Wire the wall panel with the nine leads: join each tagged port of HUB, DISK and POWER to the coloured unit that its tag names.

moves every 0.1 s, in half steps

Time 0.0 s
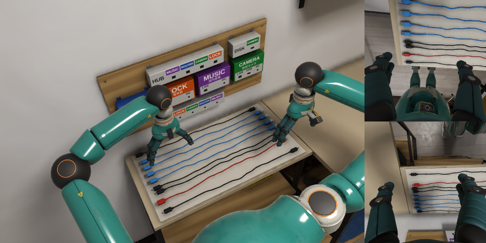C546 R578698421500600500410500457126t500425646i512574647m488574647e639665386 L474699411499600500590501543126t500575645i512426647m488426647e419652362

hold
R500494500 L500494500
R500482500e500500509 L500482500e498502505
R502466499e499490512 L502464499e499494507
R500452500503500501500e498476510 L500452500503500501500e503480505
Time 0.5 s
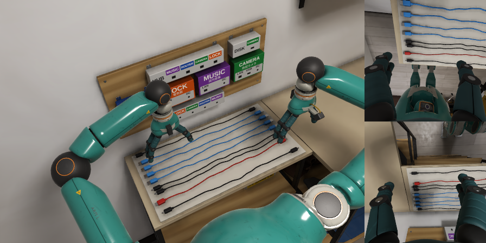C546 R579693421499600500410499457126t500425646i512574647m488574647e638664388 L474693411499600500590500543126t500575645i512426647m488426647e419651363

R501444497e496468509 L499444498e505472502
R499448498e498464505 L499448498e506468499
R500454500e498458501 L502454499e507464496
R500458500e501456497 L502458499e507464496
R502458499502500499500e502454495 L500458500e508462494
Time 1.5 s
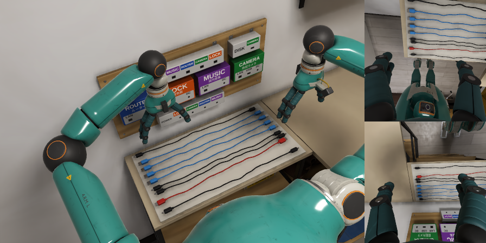C546 R579669421499600502410500456126t500425646i512574647m488574647e638641386 L474670411499600501590500543126t500575645i512426647m488426647e423633360

R497498504 L499502503497500499500
hold
L499508503
hold
hold
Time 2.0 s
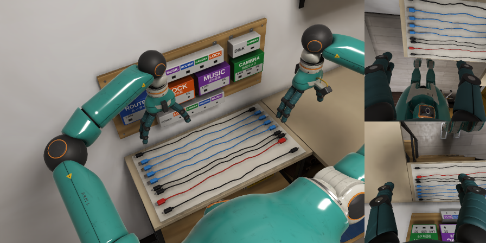C546 R578670422499600500410500456126t500425646i512574647m488574647e638637386 L474672411500600499590501543126t500575645i512426647m488426647e423632360

L499496498
hold
hold
hold
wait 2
R473502491t500506500i500494500m500494500 L482498478t500494500i500506500m500506500e476486478
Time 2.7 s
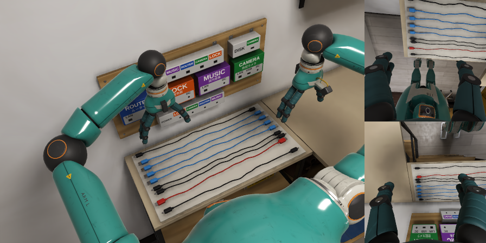C546 R578670421499600500410499457126t500425646i512574647m488574647e638637386 L474671411499600499590501543126t500575645i512426647m488426647e423632360

R451502482t500512500i500488500m500488500 L468500458t500488500i500512500m500512500e456482461
R461500484i500489500m500489500 L474500466t500488500i500512500m500512500e467488470
R484498495t500510499i500490499m500490499 L491498487t500490500i500511500m500511500e491496491
R501502502t500507500i500489500m500489500 Lt500493500i500511500m500511500
Rt500506500i500489500m500489500 Lt500495500i500511500m500511500
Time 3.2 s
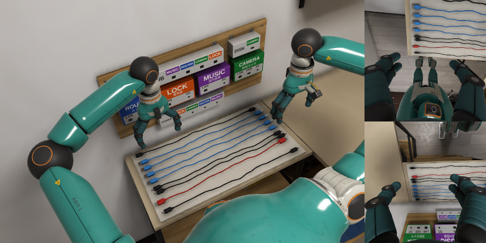C546 R571671419500600500410500456101t500440646i512558647m488558647e635633387 L469672405500600500590501543101t500560646i512442647m488442647e417630354

Rt500505500i500488500m500488500 Lt500495500i500511500m500511500
Rt500506500i500489500m500489500 Lt500494500i500511500m500511500
R499498498t500507500i500489500m500489500 L497498499t500493500i500511500m500511500
R500498500t500508500i500488500m500488500 Lt500492500i500511500m500511500
R498498501t500509500i500488500m500488500 L500498500t500491500i500512500m500512500
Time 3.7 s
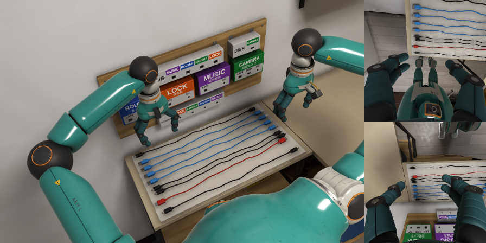C546 R571670419499600500410500456072t500450646i512539647m488539647e635633387 L469671405500600499590501543072t500550646i512460647m488460647e417630354

Rt500509500i500488500m500488500 Lt500491500i500512500m500512500
Rt500509500i500488500m500488500 Lt500491500i500512500m500512500
Rt500509500i500488500m500488500 Lt500491500i500513500m500513500
Rt500511500i500487500m500487500 Lt500489500i500513500m500513500
Rt500512500i500494500m500494500 L502500499499500498500t500488500i500507500m500507500
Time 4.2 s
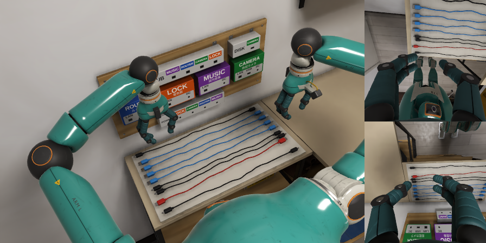C546 R571670419499600500410500456040t500465646i512522647m488522647e635633387 L469671405500600499590501543040t500536646i512478647m488478647e417630354

Rt500512500i500494500m500494500 L506504495498500496500t500487499i500506499m500506499
Rt500513500i500496500m500496500 L511508490496500493500t500487499
Rt500504499i500498499m500498499 L516510488492502488500t500496499e497502499
Rt500504499i500495499m500495499 L521512483490502485500t500497499i500505499m500505499e496498496
Rt500504500i500499500m500499500 L526512480488500481500t500497500i500501500m500501500e494504496
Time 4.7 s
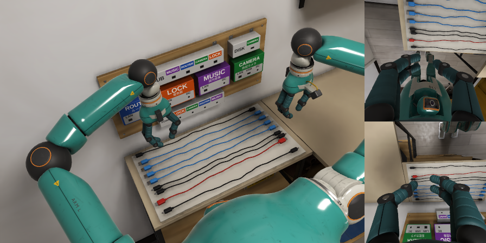C546 R571670419499600500410500456023t500476645i512516646m488516646e635633387 L474674402509599493590494542023t500524645i512483646m488483646e416630354

Rt500503500i500499500m500499500 L530512476485500479500e492510497
Rt500506499i500497499m500497499 L533512472484500477500t500496501e489514496
Rt500503500i500501500m500501500 L539510470482498473500t500501500e488512495
Rt500502500i500499500m500499500 L541506466480498470500t500497499i500503500m500503500e488512495
Ri500502501m500502501 L545504464477496467500t500498500i500500501m500500501e486516494
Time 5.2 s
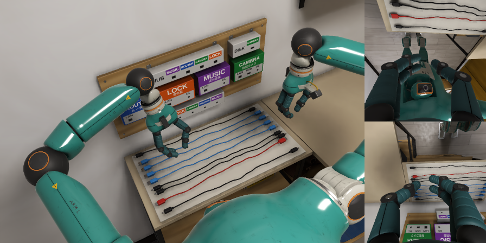C546 R571670419499600500410500456017t500482645i512516646m488516646e635633387 L483676394530593479587481545020t500521645i512483646m488483646e414633353

L547498465475492463500t500496500i500501500m500501500e486516494
L549490464472490462500t500494499i500503499m500503499e485516492
L548482467471488461500t500499500i500499500m500499500e485518492
L548476471468484458500t500501500e485520492
L547466479465480457500e484520490
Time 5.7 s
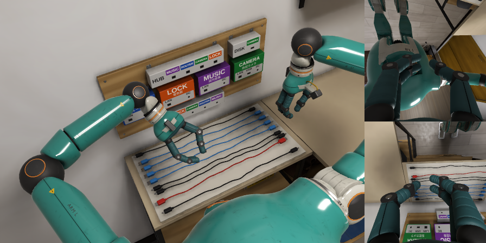C546 R571670419499600500410500456018t500482645i512517647m488517647e635633387 L497672385563568463572467561015t500516645i512484646m488484646e410638351

L545458487464476455500e483518488
L539450498461472457500e482518487
L536442513458466456500e482518487
L529434530454458458500e480514483
L516432550449452461500e479512479
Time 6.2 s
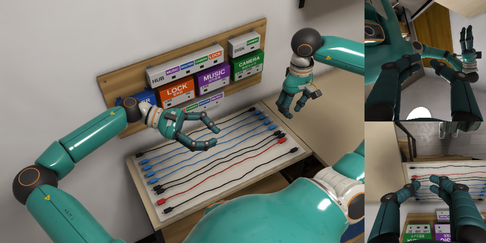C546 R571670419500600500410500456018t500482645i512517647m488517647e635633387 L508657386592523469536473589017t500518645i512483647m488483647e405642347

L503426570446444462500e479504475
L490428588440440465500e479496472
L474438596437438469500e478496469
L460448596437438473500e479490468
L445458592437440476500e480484465
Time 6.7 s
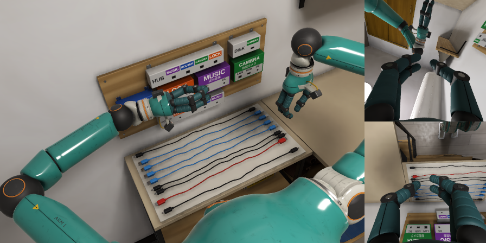C546 R571670419499600500410500456018t500482645i512517647m488517647e635633387 L504638411597491522481524595018t500518645i512483647m488483647e400641340

L437468585437442476500e483482466
L429482573437444476500e485480465
L423496561437444476500e485482465
L417510548437446476500
L415522531436448474500
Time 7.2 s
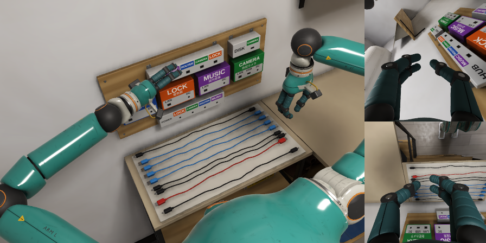C546 R571670419499600500410500456018t500482645i512517647m488517647e635633387 L482636432567504574454580538018t500518645i512483647m488483647e396635331

L414532516437448476500e488484463
L417544499437450478500e487492464
R500500500 L420552482437450478500
L424558469438452479500
L432556453442454482500
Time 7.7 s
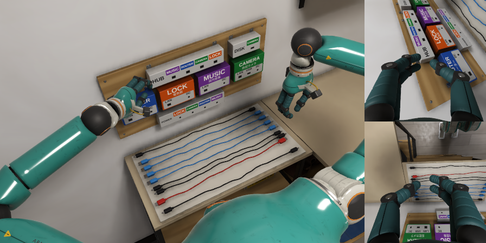C546 R571670419499600500410500456018t500482645i512517647m488517647e635633387 L459650428534541585472590467018t500518645i512483647m488483647e393631321

L437558440443456484500e493490468
L442556428444456486500e494494470
L448552419447458488500
L455550413449462492500
L461540408450464494500
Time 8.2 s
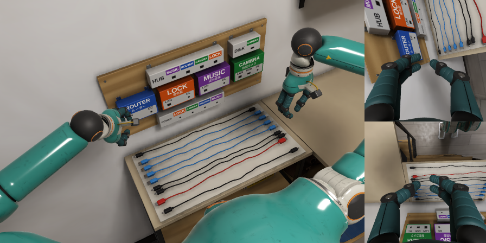C546 R571670419499600500410500456018t500482645i512517647m488517647e635633387 L444665406511576564503564423018t500518645i512483647m488483647e391628311

L466536405453466495500
L469528406456470497500
L472524407458472501500e496500479
L476518411461474502500
L480512416465478502500
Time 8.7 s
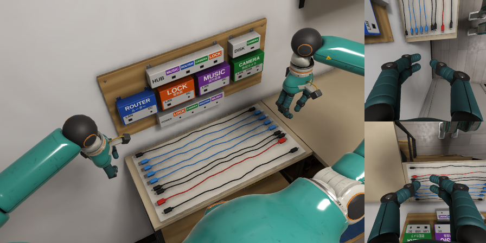C546 R571670419499600500410500456018t500482645i512517647m488517647e635633387 L436672380498595531527531409018t500518645i512483647m488483647e391627304

L483504421469480504500
L484504428471482505500
L487502437475486504500
L488500445479488504500
L490498453482490504500
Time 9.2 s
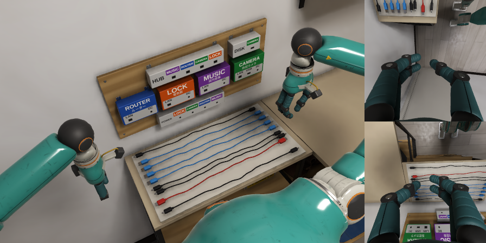C546 R571670419499600500410500456018t500482645i512517647m488517647e635633387 L432672362492599509540511409018t500518645i512483647m488483647e391626299

L492498462484492504500
L495498471487494502500
L495498480492496502500
L497498490496498502500
L500500496
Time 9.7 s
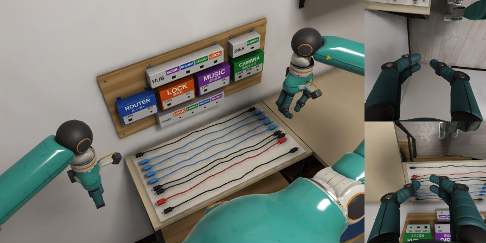C546 R571670419499600500410500456018t500482645i512517647m488517647e635633387 L431672356490599500543505410018t500518645i512483647m488483647e391626297

L500500500498500501500
L500500500
hold
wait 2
L501502502
hold
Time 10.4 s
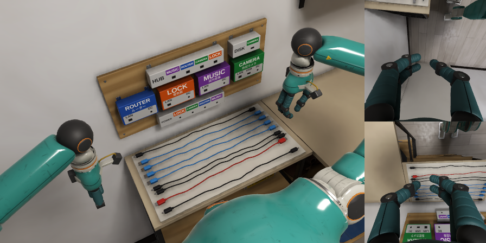C546 R571670419499600500410500456018t500482645i512517647m488517647e635633387 L431672356489599500543504410018t500518645i512483647m488483647e391626298

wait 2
L502500499
R496502497498500501500
R490504494496500504500
R484506490494500510500
R478506487492500515500
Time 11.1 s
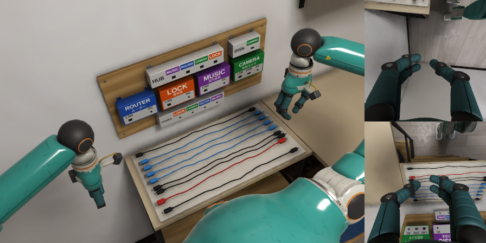C546 R570671418497600498410497456018t500482645i512517647m488517647e635633387 L431672356489599500543504410018t500518645i512483647m488483647e391626298

R471508481488502517500
R464508478484502521500
R456506475482502527500
R450502471479504530500
R445498465476506532500
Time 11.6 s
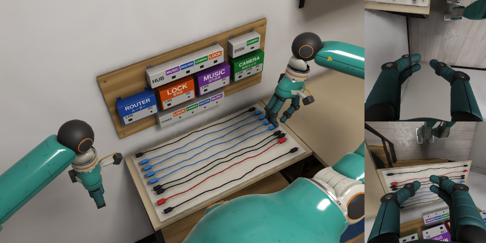C546 R558672411474595484413470461018t500482645i512517647m488517647e636635387 L431672356489599500543504410018t500518645i512483647m488483647e391626298

R439492463473510536500
R435484463469512540500
R432474467465514542500e510518502
R429464470461518544500e507524505
R428452477458522546500e507526505
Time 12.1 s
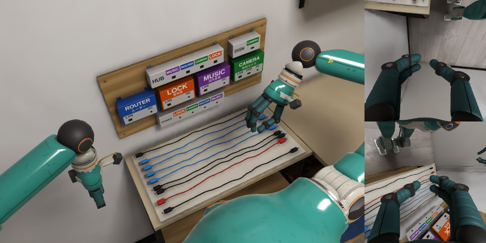C546 R539666401440571464428432485018t500482645i512517647m488517647e638639387 L431672356489599500543505410018t500518645i512483647m488483647e391625298

R430446486453524546500e505526506
R434436497449528546500e504526507
R440432514443532542500e504530507 Le495508503
R446432531437536540500e503532510
R451440549433540536500e503532510
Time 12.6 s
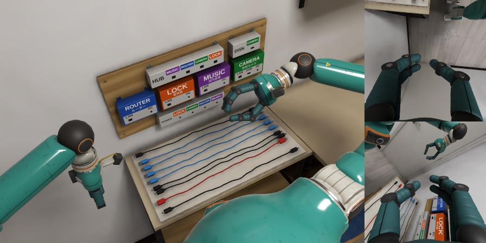C546 R522649402412526460459415534018t500482645i512517647m488517647e638646389 L431672356489599500543504410018t500518645i512483647m488483647e390626298

R459450565428542531500
R466468580423542525500
R469490591420544520500e493528517
R475518597416544511500e491526518
R478550596413542501500e490526521
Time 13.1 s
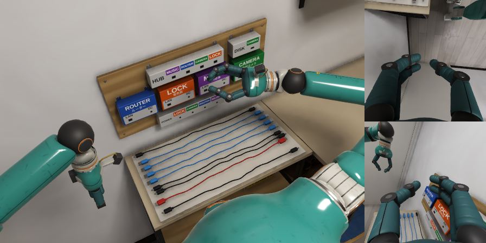C546 R511641426401486500505465594018t500482645i512517647m488517647e637653394 L431672356489599500543504410018t500518645i512483647m488483647e390626299

R479580584411540493500e486530521
R481606570410536485500e485526523
R486620549413532478500e482516522 Le501496497
R491630527421528468500e482512522
R495598503444520459500e478490522
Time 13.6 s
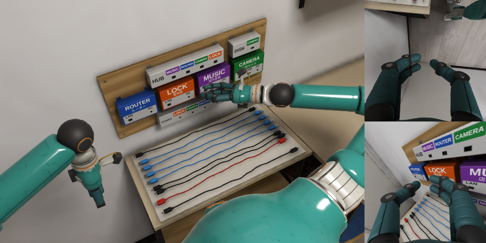C546 R507665443406511531533533588018t500482645i512517647m488517647e632658400 L431671356489599500543505410018t500518645i512483647m488483647e391625298

R499592494467510452500
R500532491497500454500
R503510487514490457500
R506498486522484458500e477468516
R511492486523482457500e482464513
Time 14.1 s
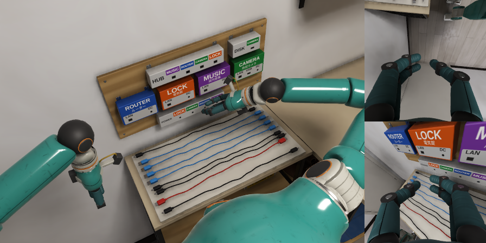C546 R507681440421554531548523585018t500482645i512517647m488517647e626653405 L431672356489599500543504410018t500518645i512483647m488483647e391626298

R513490485522480460500e483464511
R517492480520478459500e483470511
R522486480518478460500e484466508
R525488479516478461500e483466506
R529484477517476462500e487466504
